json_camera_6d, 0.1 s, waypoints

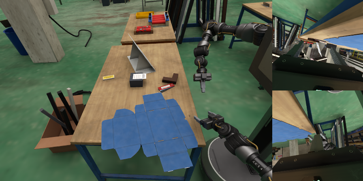R 465 2 1064, 0 98 -17, 99 -2 -11, 0. L 422 159 973, -20 -24 95, -95 28 -13, 90. Base. Camera 1633, -9 -75 -65
{"right": {"position": [0.465, 0.002, 1.064], "rotation": [0.110, 0.172, 0.979, 0.994, -0.023, -0.108], "gripper": 0.000}, "left": {"position": [0.422, 0.159, 0.973], "rotation": [0.234, 0.931, 0.280, -0.951, 0.278, -0.132], "gripper": 0.090}, "base": [0.000, 0.000, 0.000]}

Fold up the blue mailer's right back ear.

{"right": {"position": [0.465, 0.002, 1.064], "rotation": [0.110, 0.172, 0.979, 0.994, -0.023, -0.108], "gripper": 0.000}, "left": {"position": [0.368, 0.147, 0.983], "rotation": [0.190, 0.971, 0.148, -0.977, 0.201, -0.064], "gripper": 0.090}, "base": [0.000, 0.000, 0.001]}
